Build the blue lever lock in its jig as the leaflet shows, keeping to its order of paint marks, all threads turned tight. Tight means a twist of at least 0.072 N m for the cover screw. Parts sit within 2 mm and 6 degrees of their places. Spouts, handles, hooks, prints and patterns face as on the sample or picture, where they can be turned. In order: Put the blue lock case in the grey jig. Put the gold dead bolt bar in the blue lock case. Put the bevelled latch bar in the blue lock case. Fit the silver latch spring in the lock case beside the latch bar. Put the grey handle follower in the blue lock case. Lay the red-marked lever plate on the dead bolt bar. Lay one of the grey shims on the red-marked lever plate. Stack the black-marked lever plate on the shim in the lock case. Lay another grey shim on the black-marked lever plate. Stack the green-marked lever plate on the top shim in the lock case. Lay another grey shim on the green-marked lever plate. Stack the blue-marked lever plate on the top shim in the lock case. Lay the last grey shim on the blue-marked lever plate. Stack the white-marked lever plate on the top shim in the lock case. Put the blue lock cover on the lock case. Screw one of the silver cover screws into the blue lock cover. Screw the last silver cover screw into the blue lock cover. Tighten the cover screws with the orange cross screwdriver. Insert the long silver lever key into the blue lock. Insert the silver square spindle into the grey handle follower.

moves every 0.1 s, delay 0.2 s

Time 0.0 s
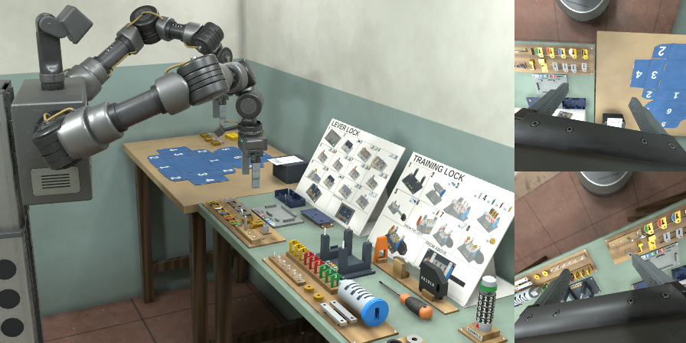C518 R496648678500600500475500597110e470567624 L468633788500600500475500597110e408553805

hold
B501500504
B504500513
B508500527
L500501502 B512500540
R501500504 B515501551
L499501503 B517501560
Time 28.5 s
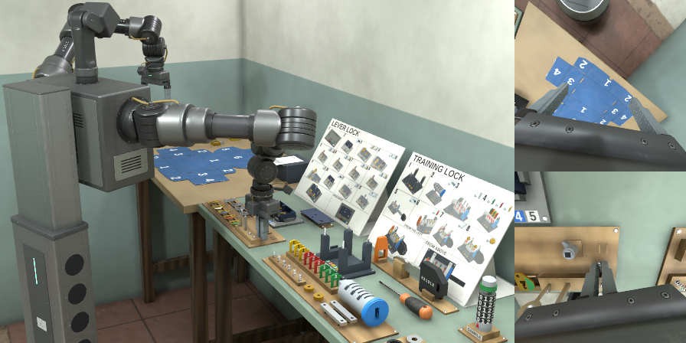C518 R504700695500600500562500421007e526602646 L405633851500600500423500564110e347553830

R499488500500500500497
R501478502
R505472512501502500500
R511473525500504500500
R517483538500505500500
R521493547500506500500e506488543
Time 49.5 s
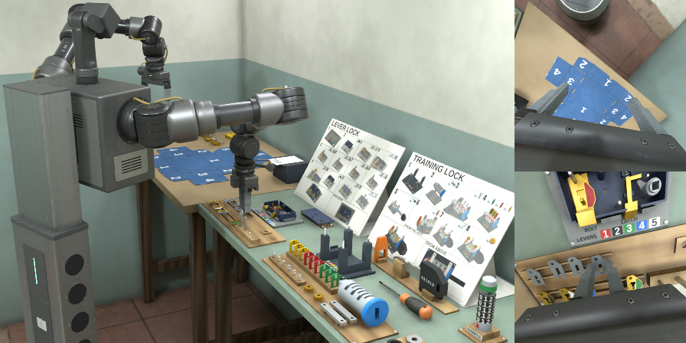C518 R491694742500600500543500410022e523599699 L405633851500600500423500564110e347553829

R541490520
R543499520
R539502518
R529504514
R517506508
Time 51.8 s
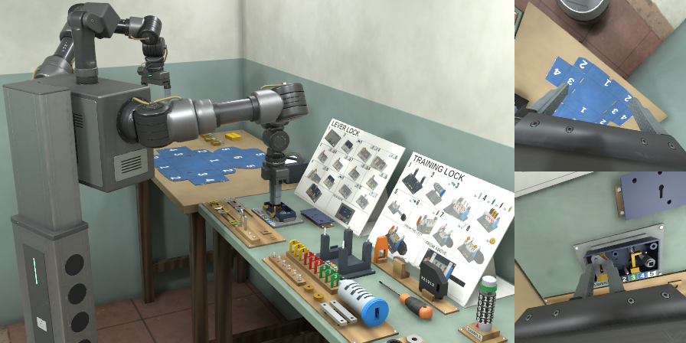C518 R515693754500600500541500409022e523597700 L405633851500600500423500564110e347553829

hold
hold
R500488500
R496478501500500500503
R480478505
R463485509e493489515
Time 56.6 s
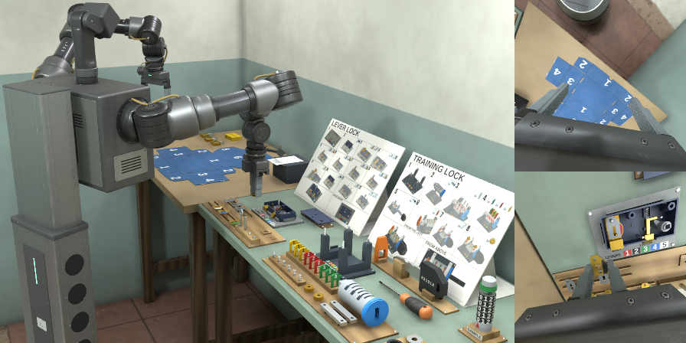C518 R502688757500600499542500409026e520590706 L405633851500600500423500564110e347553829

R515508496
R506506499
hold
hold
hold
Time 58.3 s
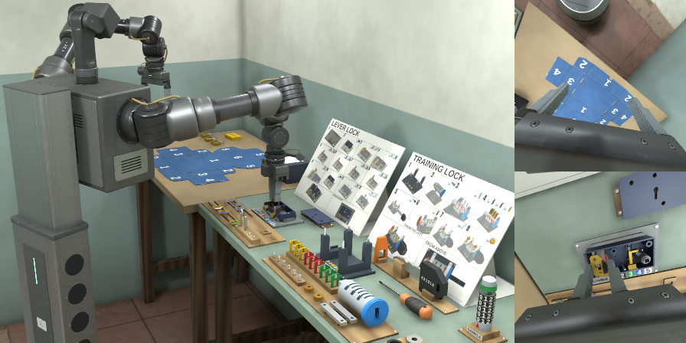C518 R515691754500600500542500409026e522592701 L405633851500600500423500564110e347553829

R500504500
R500504500
R500503500
R500502500
R500501500500500500510
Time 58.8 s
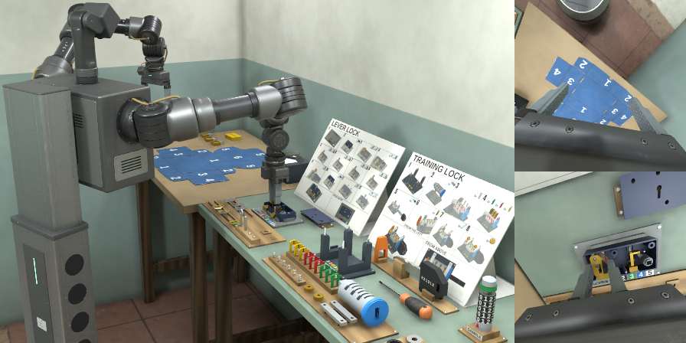C518 R515693754500600499542500409026e522594701 L405633851500600500423500564110e347553829

R500500500500500500505
hold
hold
hold
hold
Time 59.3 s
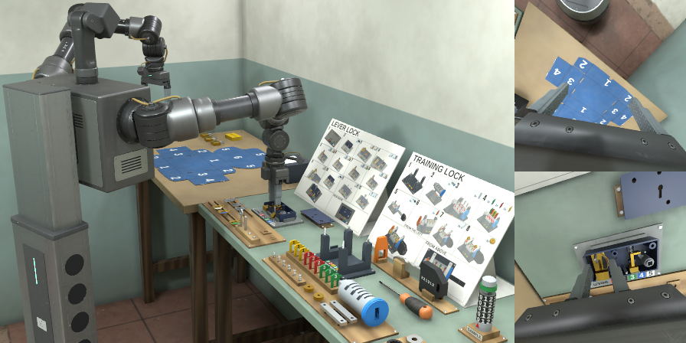C518 R515693754500600499542500409031e522594701 L405633851500600500423500564110e347553829

hold
R499489500
R496480500500500500497
R482479500e497484501
R465485499e496487505
R454492498500499500500e495493510
R451498498e494498514
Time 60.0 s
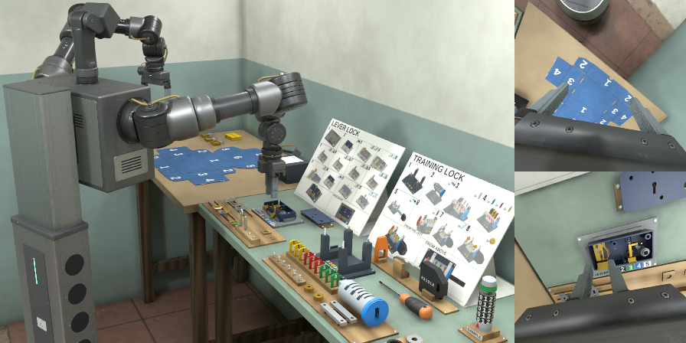C518 R510686754500600500542500409028e522590701 L405633851500600500423500564110e347553829

R456503499
R463505499
R475507499
R486509500
R494506500
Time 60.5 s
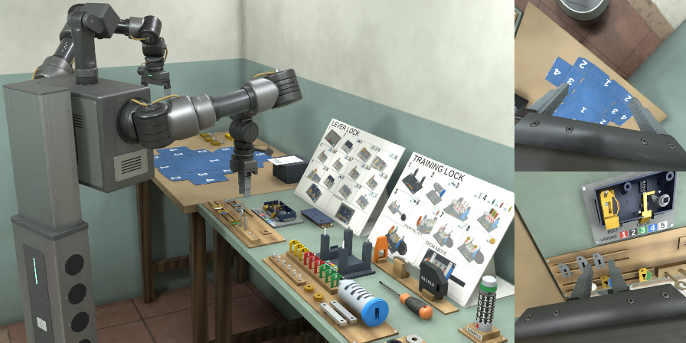C518 R488686753500600500543500410028e519589708 L405633851500600500423500564110e347553829

hold
R500500500
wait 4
R501500499
hold
hold
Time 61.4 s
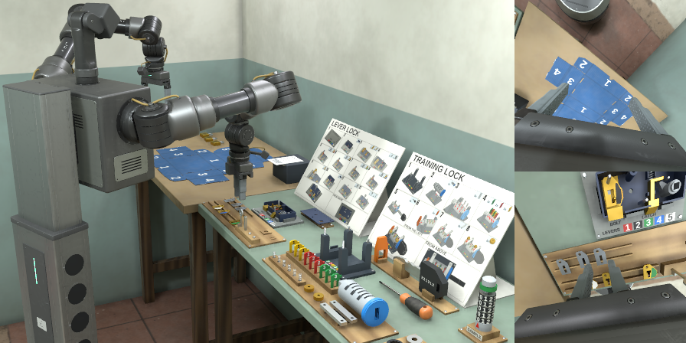C518 R486689753500600500543500410028e518591710 L405633851500600500423500564110e347553829

R500500500
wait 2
R500507500
R500514500
R500519500
R500519500
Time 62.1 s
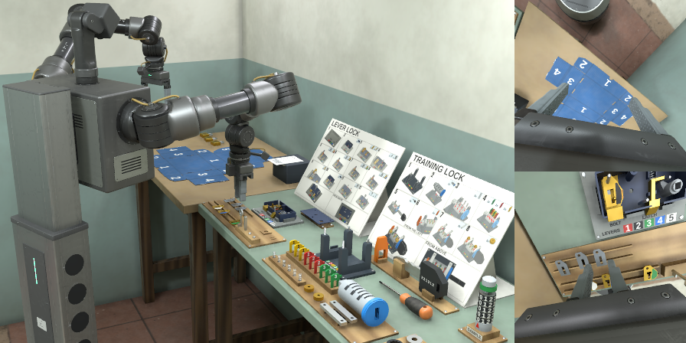C518 R486690753500600500543500410028e518591710 L405633851500600500423500564110e347553829

R500515500
R500510499
R500505500
R500503500
hold
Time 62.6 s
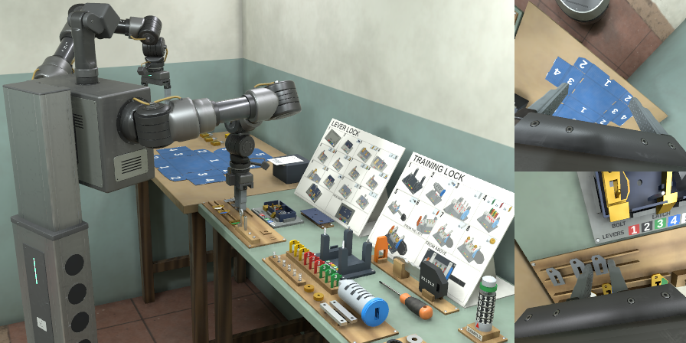C518 R486698753500600500543500410028e518598711 L405633851500600500423500564110e347553829

R500501500500500500485
hold
hold
hold
R500499499
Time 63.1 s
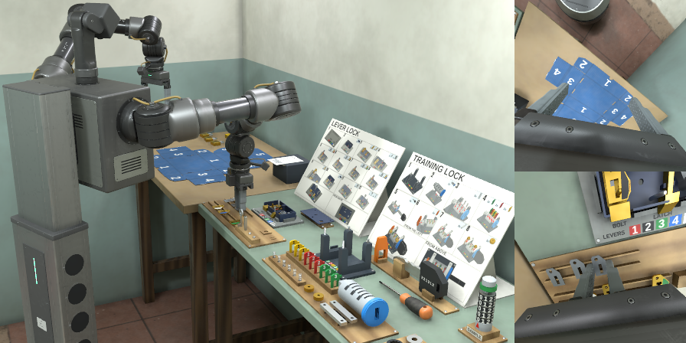C518 R486698753500600500543500410022e518598711 L405633851500600500423500564110e347553829

R500490499
R503479500e500483496
R515474501e504478487
R530476501e506481481
R543486501e508489478
R550495502e507497482
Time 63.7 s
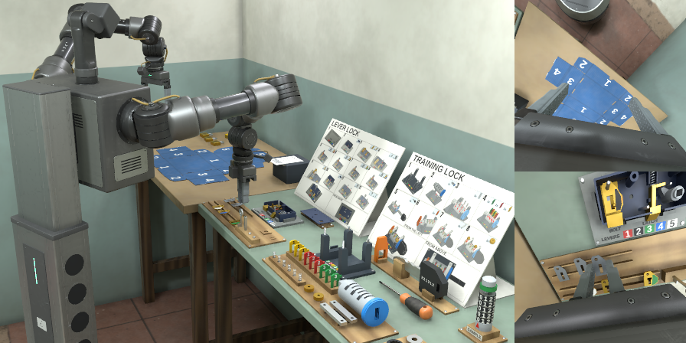C518 R490690753500600500543500410022e519593709 L405633851500600500423500564110e347553829

R548501502500501500500e505500487
R540502502
R527504501
R515507501
R506506500
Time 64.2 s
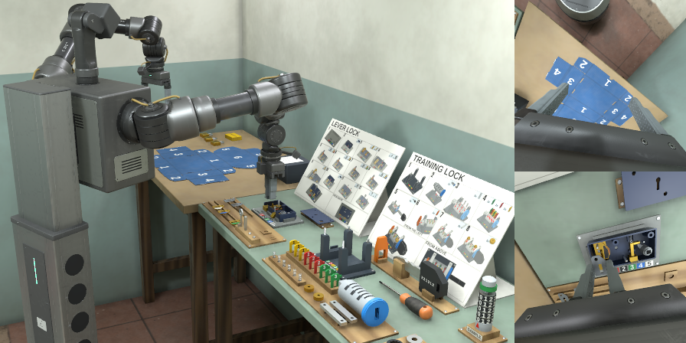C518 R513688754499600500542500409022e522590701 L405633851500600500423500564110e347553829

R501503500
hold
hold
hold
hold
hold
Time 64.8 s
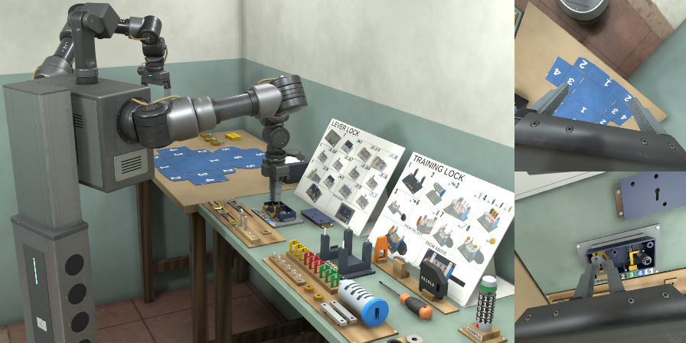C518 R515690754500600500542500409022e522592701 L405633851500600500423500564110e347553829

R500502500
R501503500500501500500
R501504500
R500504500
R499504500
R499504500
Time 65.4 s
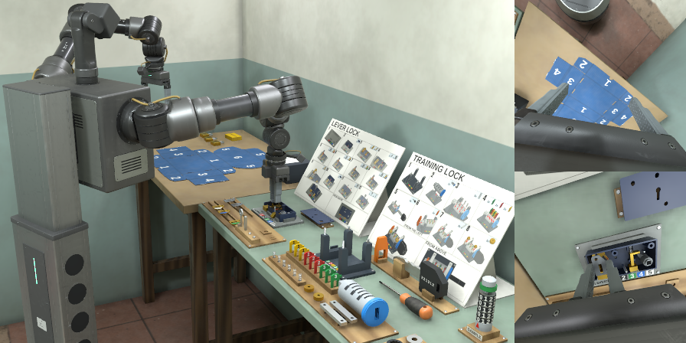C518 R515692754500600500541500409022e522593701 L405633851500600500423500564110e347553829

R500503500
R500501500500500500510
R500500500500500500506
hold
hold
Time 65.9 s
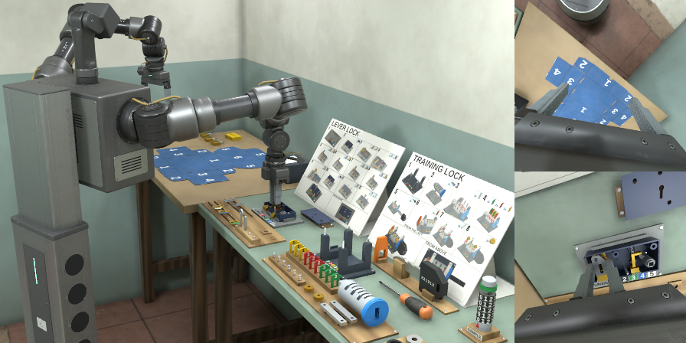C518 R515693754500600500541500409022e522594701 L405633851500600500423500564110e347553829

hold
hold
R499488499
R496477496500500500507
R484477485
R471486472
